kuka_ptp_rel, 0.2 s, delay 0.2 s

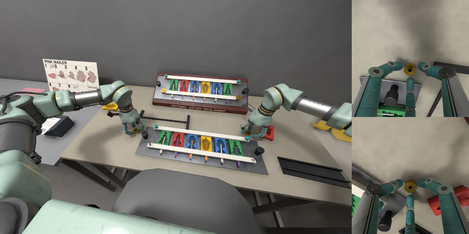R joints 89 48 -100 88 -119 94 -88, 539 -317 26, 0 0 -100, 17 -99 0, 38, tips 0 -27 147, 23 13 147, -23 13 146. L joints 83 56 -92 110 -128 101 63, 456 297 28, 0 0 -100, 77 64 0, 38, tips 0 27 147, 24 -14 147, -23 -14 147. Torso joints 356. Base. Camera 106 13 541, 68 11 -73, 16 -99 0

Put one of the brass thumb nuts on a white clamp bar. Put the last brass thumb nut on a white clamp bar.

R: PTP_REL {A1 -0.02, A2 0.08, A3 -0.01, A4 0.16, A5 -0.03, A6 -0.03, A7 0.09}
R: GRIP(37.8)
L: GRIP(38.2)
